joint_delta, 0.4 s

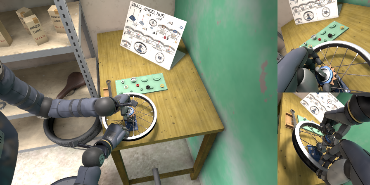R joints 26 12 -69 99 12 -42 19, 409 162 81, 19 29 -94, 50 79 34, 9, tips 15 33 124, 21 57 126, 4 57 125, -13 58 122, -28 54 109. L joints 7 15 -21 112 -23 -104 93, 477 264 97, 23 -5 -97, -25 -97 -1, 30, tips 16 -15 107, 16 -78 108, 6 -43 74, -10 -40 66, -21 -40 59. Torso joints 777. Base. Camera 475 -289 897, 6 63 -77, 98 -17 -6

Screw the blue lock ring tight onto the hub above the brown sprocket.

R500501500500501501500491t500520493i499487495m500494497r501497499l500500500 L516475498474469468527499t500500499i501499501m500500500r500500500l500500500 B500500500
